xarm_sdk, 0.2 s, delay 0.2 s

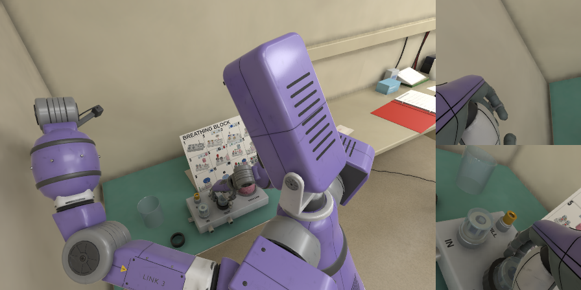R 370 -181 80, -2 -1 -100, 100 -1 -2, 63, tips 15 6 125, 24 84 125, 6 84 125, -10 43 57. L 599 176 485, 0 0 -100, -100 1 0, 12, tips 17 -28 106, 17 -66 108, 6 -43 74, -10 -41 66. Base. Camera -41 357 910, 48 -63 -61, -82 -56 -7
right.set_servo_cartesian([369.6, -180.7, 80.2, -179.0, 0.5, 89.4])
right.set_gripper_position(560)
right.move_thumb(15.1, 5.6, 124.7)
right.move_index(23.9, 84.0, 125.3)
right.move_middle(6.3, 83.6, 125.4)
right.move_ring(-9.8, 42.7, 56.7)
left.set_servo_cartesian([598.6, 175.9, 484.6, -179.8, -0.3, -90.4])
left.set_gripper_position(109)
left.move_thumb(17.4, -27.5, 106.1)
left.move_index(17.2, -66.5, 108.2)
left.move_middle(6.4, -43.2, 74.1)
left.move_ring(-10.0, -40.5, 65.6)
base.move(0.0, 0.0, 0.0)

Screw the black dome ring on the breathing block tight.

right.set_servo_cartesian([368.6, -180.1, 80.7, -179.1, 0.0, 135.2])
right.set_gripper_position(575)
right.move_thumb(15.2, 6.8, 124.6)
right.move_index(23.9, 86.3, 125.3)
right.move_middle(6.3, 86.5, 125.4)
right.move_ring(-9.8, 41.0, 65.0)
left.set_servo_cartesian([598.3, 175.4, 484.9, -179.8, -0.3, -90.4])
left.move_thumb(17.1, -27.0, 106.5)
left.move_index(17.7, -65.8, 108.1)
left.move_middle(6.4, -43.3, 74.3)
left.move_ring(-10.0, -40.4, 65.1)
base.move(0.0, -0.2, 0.0)
